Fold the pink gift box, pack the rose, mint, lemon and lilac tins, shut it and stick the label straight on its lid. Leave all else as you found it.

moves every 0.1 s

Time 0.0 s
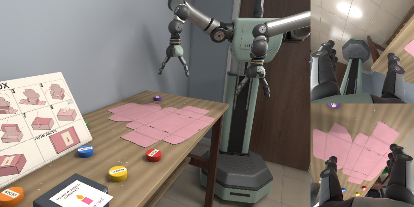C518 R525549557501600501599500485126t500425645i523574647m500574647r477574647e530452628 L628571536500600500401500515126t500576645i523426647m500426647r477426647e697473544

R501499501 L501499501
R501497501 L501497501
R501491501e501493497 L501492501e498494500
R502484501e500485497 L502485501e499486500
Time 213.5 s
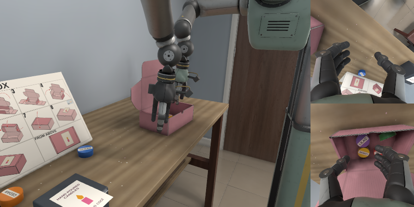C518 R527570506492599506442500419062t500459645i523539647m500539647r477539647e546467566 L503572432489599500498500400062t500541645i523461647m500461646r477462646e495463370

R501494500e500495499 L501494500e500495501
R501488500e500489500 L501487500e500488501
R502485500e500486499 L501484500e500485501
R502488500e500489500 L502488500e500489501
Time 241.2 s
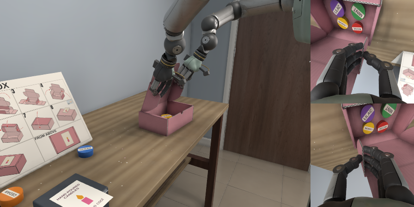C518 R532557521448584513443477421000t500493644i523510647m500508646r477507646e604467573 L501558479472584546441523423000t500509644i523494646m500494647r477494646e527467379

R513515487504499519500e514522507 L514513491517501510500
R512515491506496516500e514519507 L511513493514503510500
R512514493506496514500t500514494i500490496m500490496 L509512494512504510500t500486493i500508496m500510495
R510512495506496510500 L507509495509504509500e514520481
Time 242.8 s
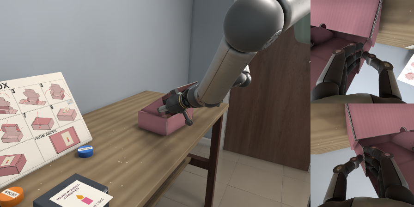C518 R541572516414545522467482407000t500494644i523510647m500509647r477508646e603494561 L508573472454544577421518442000t500509643i523494646m500494647r477493646e542492358

R503508500505498505500t500512495i500489495m500489495e503519487 L503507498503501506500t500487494r500508496
Re501508494
R501501500
hold
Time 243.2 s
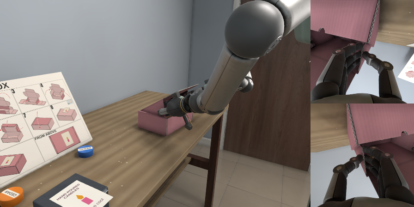C518 R541574516412542522468484407000t500493644i523509647m500509647r477508646e604499558 L508574472452541578419515443000t500509643i523494646m500494647r477493646e543494359

hold
Lt500494498i500504499m500506498r500504498
Lt500501500i500501500m500501500r500501500
Li500499500m500499500r500499500
hold
Lt500500499i500499499m500499499r500499499
Lt500501500i500498500m500498500r500499500
Rt500511496i500490495r500488495 Lt500505500i500495500m500495500r500495500
Lt500507500i500493500m500493500r500494500
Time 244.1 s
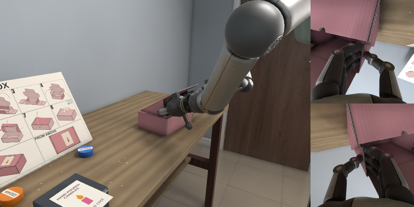C518 R541574516412542522468484407000t500493644i523509647m500509647r477508646e604499558 L508574472452541578420516443003t500512644i523492646m500492647r477491646e543494359

Lt500507501i500494500r500494500
Lt500506501
L505496495i500496500m500496500r500496500
L513490487t500506500i500494500m500493499r500494500
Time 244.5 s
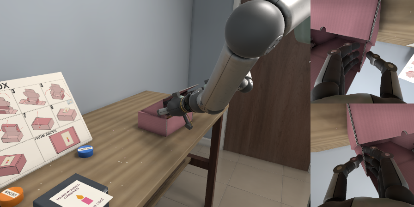C518 R541574516412542522468484407000t500493645i523509647m500509647r477509647e604500558 L509574472453541578419516443016t500519645i523485646m500486647r477485646e544494358

L516486480499500500500t500504500i500495500m500495500r500495500
L514485476t500506500i500493500m500493500r500493500
Rm500488494r500487493 L504485473t500508500i500492500m500492500r500492500
L490486468t500511500i500490500m500490500r500490500
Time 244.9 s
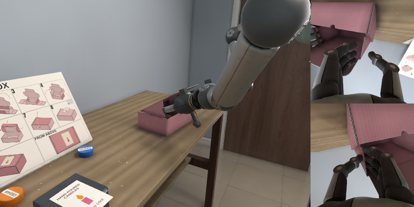C518 R541574516412542522469484406000t500493645i523509647m500509647r477509647e604500558 L514568463453542578420515443027t500524645i523479646m500479647r477479646e548488348

L483483473494504501500t500512500i500488500m500488500r500488500
L486479486484510500500t500513500i500488500m500488500r500488500
L490475497476515500500t500513500i500488500m500488500r500488500
L492472503472516500500t500513500i500488500m500488500r500488500e486462504
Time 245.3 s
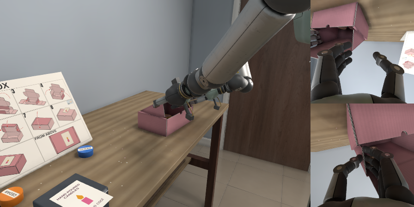C518 R541574516412542523469484406000t500493645i523509647m500509647r477508646e604499558 L508561453460553575414507449053t500537645i523466646m500466647r477466647e549474340

L493471506471516500500t500513500i500488500m500488500r500488500e477465518
L492472508470516500500t500513500i500488500m500488500r500488500
R501500500500500500500 L491475514471516499500t500513500i500488500m500488500r500488500
L489476521472515499500t500513500i500488500m500488500r500488500
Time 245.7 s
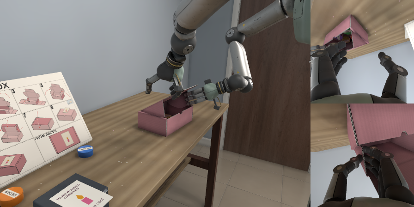C518 R541574516412542522469485406000t500493645i523509647m500509647r477508646e604500558 L504550456475580554405490472080t500551645i523453647m500453647r477452647e537460352

L487480531473514499500t500513500i500488500m500488500r500488500
L485484543474514500500t500512500i500489500m500489500r500489500
L485489549474514500500
L488493548476513500500t500503500
